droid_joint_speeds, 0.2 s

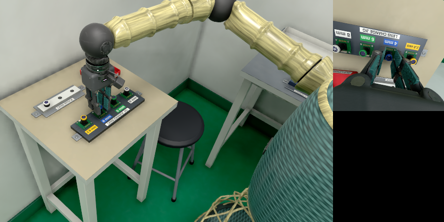R joints 101 9 86 90 101 88 -92, 693 202 855, 0 0 -100, 12 99 0, 24. Torso joints 453. Base. Camera 230 625 1480, 33 -63 -71, -80 -59 15

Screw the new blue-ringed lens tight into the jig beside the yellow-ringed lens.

[-0.07, 0.02, 0.08, 0.02, -0.07, 0.05, -1.89, 0.78, 0.000, 0.000, 0.000, 0.00]
